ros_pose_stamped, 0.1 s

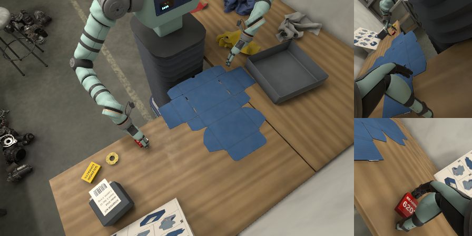R 397 -409 856, 0 0 -100, 98 22 0, 67, tips 13 0 105, 18 79 105, 3 80 105. L 274 225 888, -9 9 -99, -27 96 11, 81, tips 13 10 103, 18 -89 104, 4 -90 105. Base. Camera 790 -398 1710, -41 19 -89, 53 84 -6
right_pose: {position: {x: 0.3970, y: -0.4092, z: 0.8562}, orientation: {x: -0.625, y: -0.780, z: -0.001, w: 0.001}}
right_gripper: {position: 0.0672}
right_thumb: {thumb_x: 0.0129, thumb_y: -0.0005, thumb_z: 0.1048}
right_index: {index_x: 0.0175, index_y: 0.0791, index_z: 0.1053}
right_middle: {middle_x: 0.0033, middle_y: 0.0796, middle_z: 0.1053}
left_pose: {position: {x: 0.2741, y: 0.2248, z: 0.8878}, orientation: {x: 0.136, y: -0.989, z: -0.052, w: 0.039}}
left_gripper: {position: 0.0806}
left_thumb: {thumb_x: 0.0127, thumb_y: 0.0104, thumb_z: 0.1033}
left_index: {index_x: 0.0175, index_y: -0.0892, index_z: 0.1038}
left_middle: {middle_x: 0.0035, middle_y: -0.0898, middle_z: 0.1052}
base: {forward: 0.0000, left: 0.0000, turn_left: 0.000}

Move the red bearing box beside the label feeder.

right_pose: {position: {x: 0.3969, y: -0.4091, z: 0.8563}, orientation: {x: -0.626, y: -0.780, z: -0.001, w: 0.001}}
right_gripper: {position: 0.0626}
right_thumb: {thumb_x: 0.0129, thumb_y: 0.0015, thumb_z: 0.1048}
right_index: {index_x: 0.0175, index_y: 0.0751, index_z: 0.1053}
right_middle: {middle_x: 0.0033, middle_y: 0.0756, middle_z: 0.1053}
left_pose: {position: {x: 0.2741, y: 0.2246, z: 0.8879}, orientation: {x: 0.136, y: -0.989, z: -0.051, w: 0.039}}
left_thumb: {thumb_x: 0.0127, thumb_y: 0.0103, thumb_z: 0.1033}
left_index: {index_x: 0.0178, index_y: -0.0890, index_z: 0.1043}
left_middle: {middle_x: 0.0037, middle_y: -0.0893, middle_z: 0.1050}
base: {forward: 0.0000, left: 0.0001, turn_left: 0.000}
